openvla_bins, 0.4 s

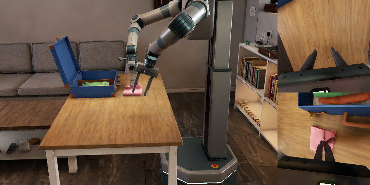R -46 -53 2213, 3 99 -12, 0 12 99, 9. L 3 -3 1792, -32 90 29, 95 30 11, 60. Base. Camera 701, -2 -95 -32

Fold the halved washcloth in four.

128 134 135 123 128 126 10 128 128 128 128 128 128 120 128 128 128
